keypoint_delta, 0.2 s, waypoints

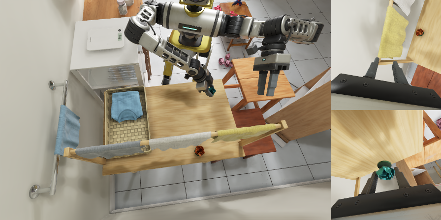R 253 780 445, 59 80 -15, 24 0 97, 46. L 348 493 276, -4 57 -82, -7 82 57, 38. Base. Camera 885, 0 92 39, 100 0 0

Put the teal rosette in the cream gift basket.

R463489481489500491500500479 L500500500
